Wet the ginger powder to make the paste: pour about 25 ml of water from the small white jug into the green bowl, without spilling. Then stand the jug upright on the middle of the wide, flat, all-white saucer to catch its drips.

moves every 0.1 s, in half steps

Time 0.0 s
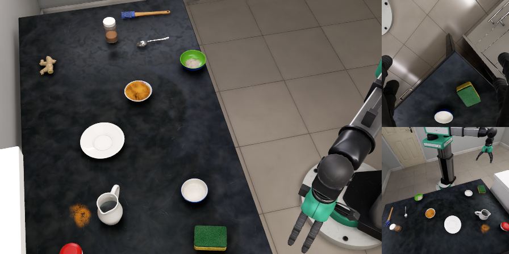C553 R579772377500600500448500415126t518426647i518574647m482574647r482426647e594711397

Rt500501500i500499500m500499500r500501500
R494500501498502499500t500509500i500491500m500491500r500509500
R488500503497504498500t500512500i500488500m500488500r500512500
R472500506492510497500t500511500i500489500m500489500r500511500
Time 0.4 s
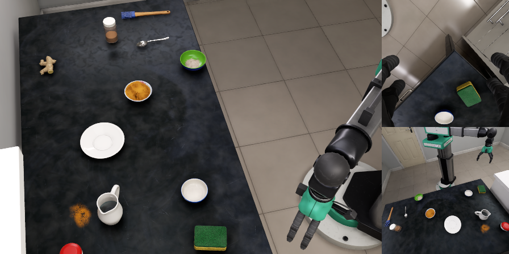C553 R577772377501600498446499416110t518437647i518563647m482563647r482437647e593711397

R457498510486516495500t500507499i500491499m500491499r500509499
R437496512482522491500t500505500i500496500m500496500r500504500
R419494516477526490500t500501500i500500499m500500499r500500499
R407492516476530489500t500504502i500486501m500486501r500514501
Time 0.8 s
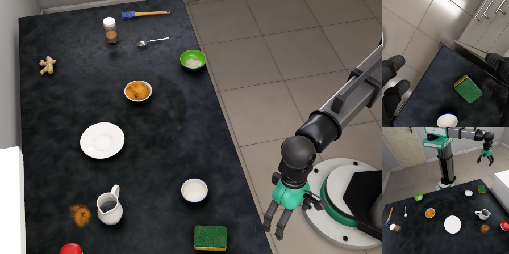C553 R562771380506598482431491428099t518442647i518557647m482557647r482443647e578711407

R401488517476532489500t500500499i500498500m500498500r500502500
R397486516475530490500t500506500i500491501m500491501r500509501
R394482516475530490500t500500499i500505499m500505499r500495499
R394480516475530490500
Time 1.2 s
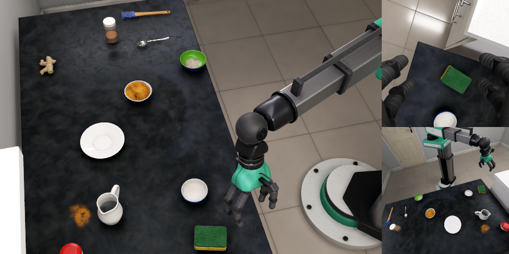C553 R538767383508592462415486449090t518445647i518552647m482552647r482448647e556711420

R394478516476530492500
R393476518476528492500i500503500m500503500r500497500
R388476520476528492500
R388474520478528493500
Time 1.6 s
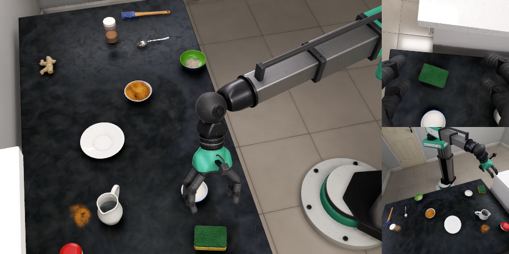C553 R514762387503583445405485472096t518444647i518556647m482556647r482444647e536711432

R390472521478526493500
R389470523478526493500
R389470525476526494500
R390470528478524493500
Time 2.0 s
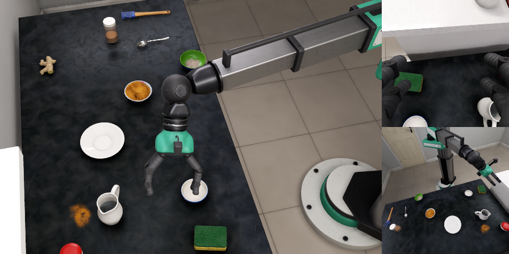C553 R488755392495572431401487493096t518444647i518556647m482556647r482444647e516711443

R390470528478524493500
R388468530479524494500
R390466531478522496500
R396468533478520496500
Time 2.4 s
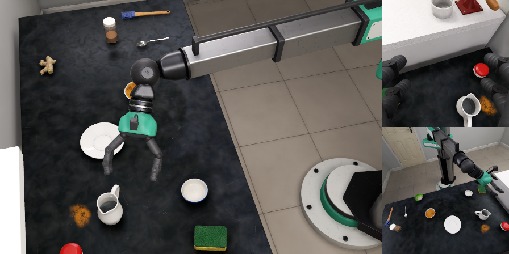C553 R463748398486560422401493512096t518444647i518556647m482556647r482444647e498710454

R404472532479518494500
R418476528484516495500
R434480523488514496500
R455484516491510498500
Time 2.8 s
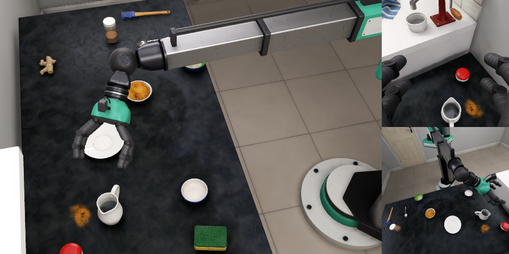C553 R446742404479552417403499524096t518444647i518556647m482556647r482444647e484711462

R473490509494506498500
R486494505
hold
hold
R500500500
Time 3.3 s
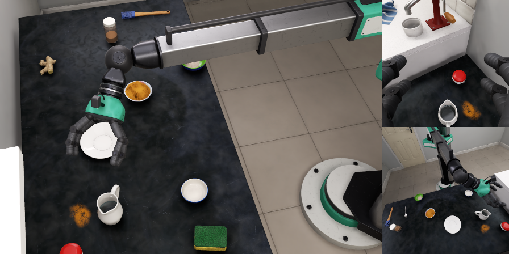C553 R443741405478550416403500526096t518444647i518556647m482556647r482444647e481711463

R500502500
R500510500e502510501
R500520500e502522501
R500532500e502532501
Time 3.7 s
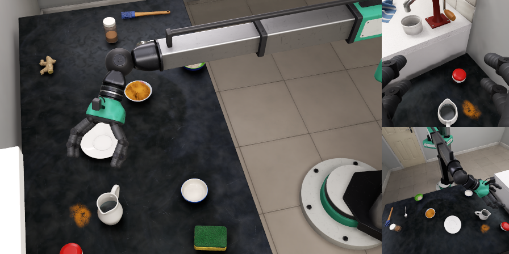C553 R443745405478550416403500526096t518444647i518556647m482556647r482444647e481713463

R500542500e500538500
R500550500e501542498
R500554500499500502500e500544497
R500552500e501542498
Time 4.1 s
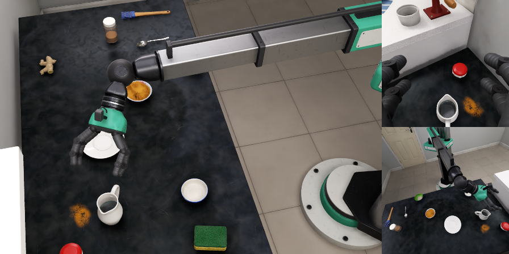C553 R443755405478551417403500526096t518444647i518556647m482556647r482444647e481722463

R500550500e500542500
R500548500e500542500
R500550500e500542500
R500550500e500542500
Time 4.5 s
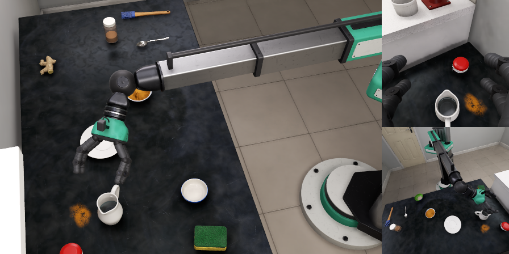C553 R443765405478552417403500526096t518444647i518556647m482556647r482444647e481732463

R500548500e500542500
R500548500e500542500
R499548502e500542500
R499550502e500542500
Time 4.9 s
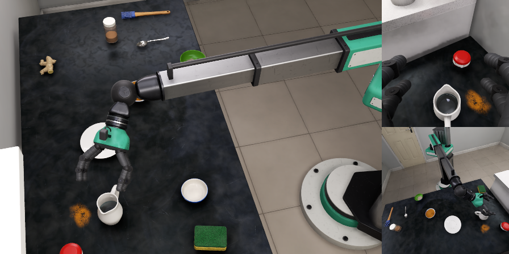C553 R443775405478551417403500526096t518444647i518556647m482556647r482444647e481742463

R500550500e500542500
R500550500e501542498
R500548500e500542500
R500548500e500542500
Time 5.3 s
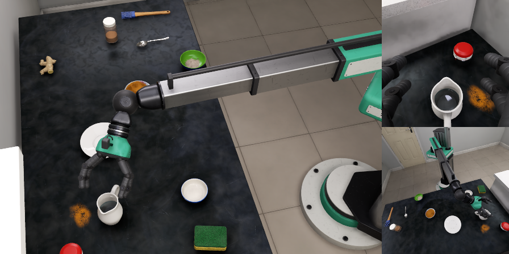C553 R443785405478552417403500526096t518444647i518556647m482556647r482444647e481752463

R500548500e500542500
R500546500e500542500
R500540500e500542503
R500530500e502536504
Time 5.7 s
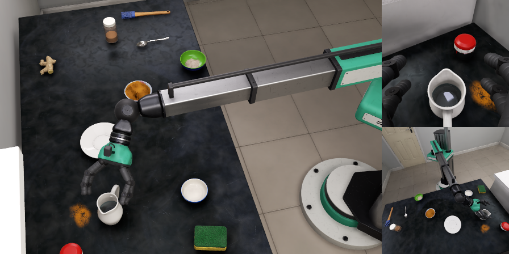C553 R443794405478550417403500526096t518444647i518556647m482556647r482444647e481762463

R500516500e502520501
hold
hold
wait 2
R500502500
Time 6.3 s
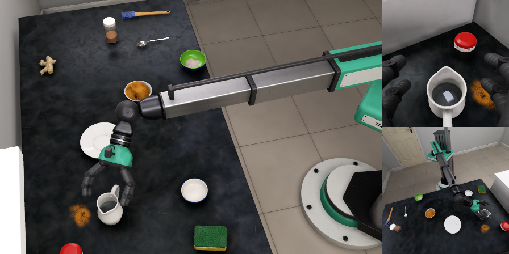C553 R443795405478550416403500526096t518444647i518556647m482556647r482444647e481765463

R500512500e500512500
R500528500e500528500
R500542500e500540500
R500552500e500544497
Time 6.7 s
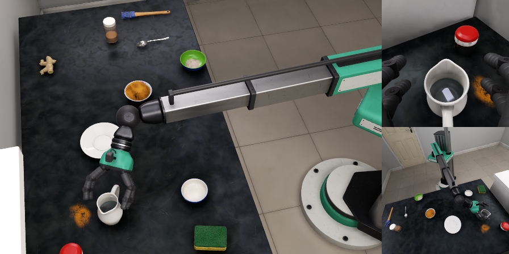C553 R443802405478550416403500526096t518444647i518556647m482556647r482444647e481770463

R500556500e498544496
R500554500e500542497
R500550500e498542499
R500548500e500542500
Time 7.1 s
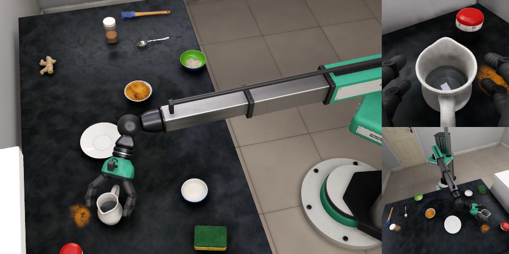C553 R443813405478551417403500526096t518444647i518556647m482556647r482444647e481780463

R500544500e502542501
R500532500e502540504
R500516500
hold
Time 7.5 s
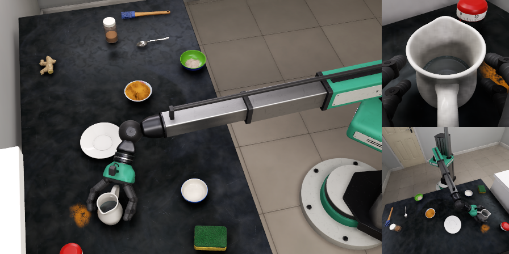C553 R443819405478550416403500526096t518444647i518556647m482556647r482444647e481788463

hold
hold
hold
R500500503t500507500i500495500m500495500r500505500
R499500507
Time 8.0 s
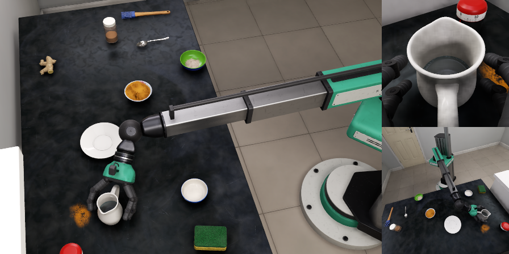C553 R443818406478550416403500526090t518448647i518554647m482554647r482446647e481788463

R501500508t500505500i500495500m500495500r500505500
R501500506t500501500i500495500m500495500r500505500
R500500503i500495500m500495500r500505500
R499502502t500501500i500495500m500495500r500505500
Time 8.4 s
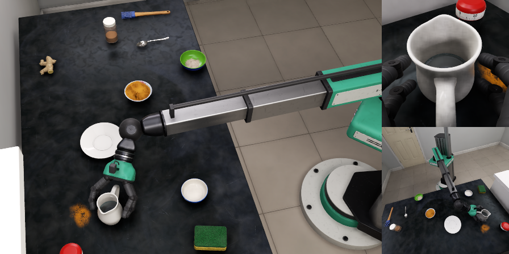C553 R443818407478550416403500526081t518450647i518548647m482548647r482452647e481788465

Rt500502500i500495500m500495500r500505500
Rt500503500i500495500m500495500r500505500
Rt500504500i500495500m500495500r500505500
Rt500504500i500495500m500495500r500505500
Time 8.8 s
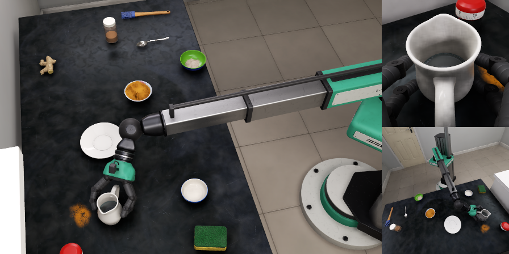C553 R443819407478550416403500526072t518454647i518542647m482542647r482458647e481788465

Rt500504500i500495500m500495500r500505500
Rt500505500i500495500m500495500r500505500
R500500500t500505500i500495500m500495500r500501500
Rt500505500i500499500m500501500r500499500
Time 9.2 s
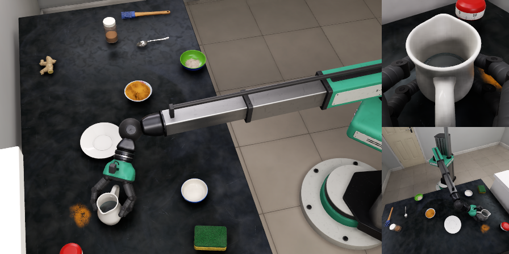C553 R443819407478550416403500526062t518460647i518538647m482539647r482459647e481788465

Rt500505500i500501500m500501500
Rt500506499i500491499m500491499r500510499
Rt500517497i500473494m500472494r500527495
Rt500528492i500458485m500458485r500541487
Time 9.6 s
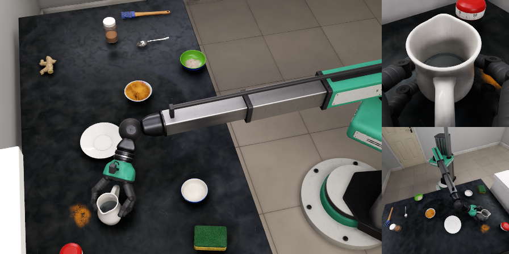C553 R443819407478550417403500526058t519462646i518537646m482537646r482461647e481788465

Rt500531491i500456483m500455483r500544484
Rm500457484
hold
hold
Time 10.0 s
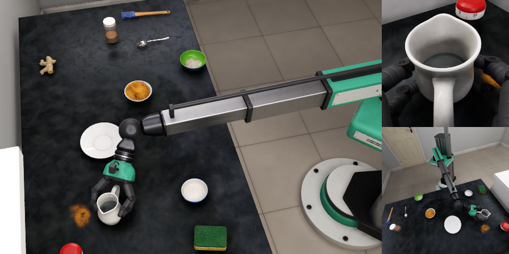C553 R443819407478550417403500526057t519463646i518536646m482537646r482462646e481788465

R502496501
R502486501e502488501
R500472500e500472500
R500458500e500462500
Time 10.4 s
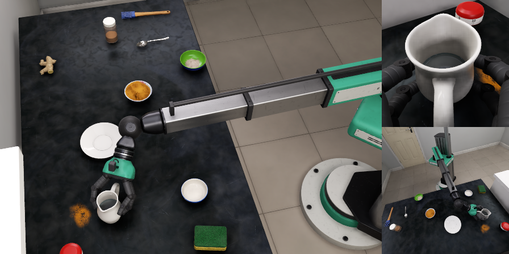C553 R443815407478550416403500526057t519463646i518536646m482537646r482462646e481785465

R500448500e500458503
R502442501e502456504
R502446501e502458504
R500448500e500458503
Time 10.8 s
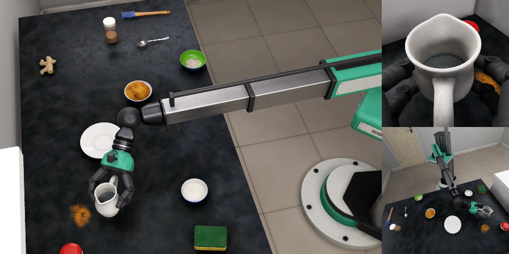C553 R443805407477548415403500526057t519463646i518536646m482537646r482462646e482775465

R500448500e499458502
R500450500e499458502
R500452500e500458500
R500452500e500458500
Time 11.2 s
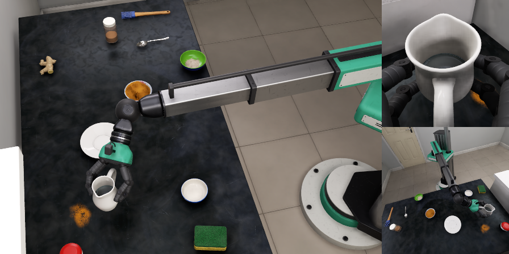C553 R443793407477548415403500526057t519463646i518536646m482537646r482462646e481765465

R502450501e502458501
R502454501e500458500
R500464500e500458497
R500478500e498474496
